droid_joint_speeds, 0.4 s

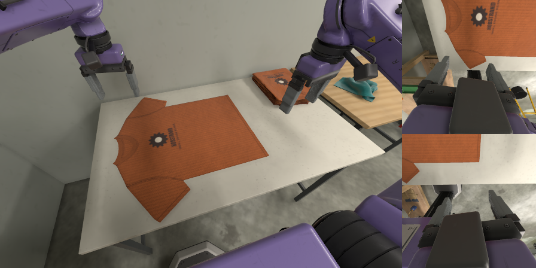R joints 156 78 57 111 2 -157 92, 378 -383 369, 0 0 -100, 17 -99 0, 89. L joints 146 -6 21 60 26 -104 44, 570 88 370, 0 0 -100, -17 -99 0, 89. Torso joints 736. Base. Head -17 50. Camera 124 -23 648, 62 -19 -76, -30 -96 0

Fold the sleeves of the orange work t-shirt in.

[-0.54, 0.11, 0.21, 0.02, -0.74, 0.55, -1.14, 0.09, 0.01, 0.16, 0.04, 0.46, -0.37, 0.51, -0.75, 0.09, 0.000, 0.000, 0.000, 0.000, 0.00, 0.00]
